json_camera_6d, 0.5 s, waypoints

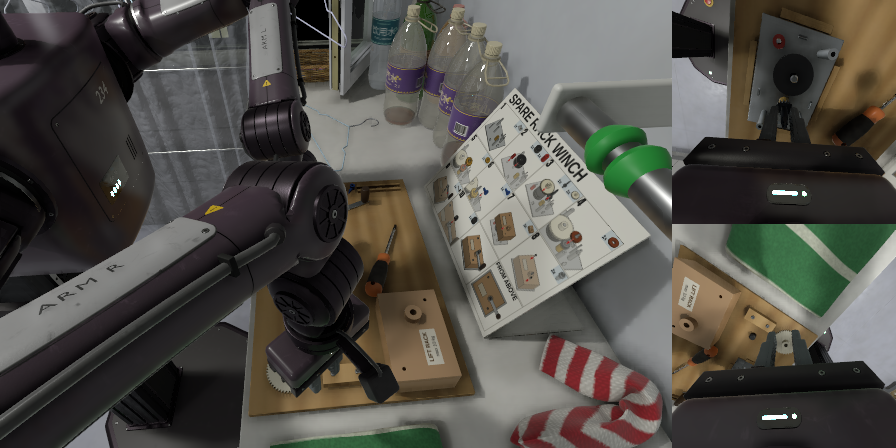R -17 190 471, 0 69 72, -71 51 -49, 22. L -63 70 702, 0 69 73, 96 -19 18, 16. Base. Camera 626, 0 -69 -72
{"right": {"position": [-0.017, 0.190, 0.471], "rotation": [0.704, 0.511, -0.494, -0.711, 0.508, -0.487], "gripper": 0.022}, "left": {"position": [-0.063, 0.070, 0.702], "rotation": [-0.264, -0.699, 0.664, 0.964, -0.192, 0.181], "gripper": 0.016}, "base": [0.000, 0.000, 0.000]}

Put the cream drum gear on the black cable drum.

{"right": {"position": [-0.038, 0.182, 0.495], "rotation": [0.684, 0.526, -0.505, -0.729, 0.493, -0.474], "gripper": 0.033}, "left": {"position": [-0.062, 0.027, 0.660], "rotation": [-0.264, -0.698, 0.665, 0.964, -0.192, 0.181], "gripper": 0.016}, "base": [0.000, 0.000, 0.000]}
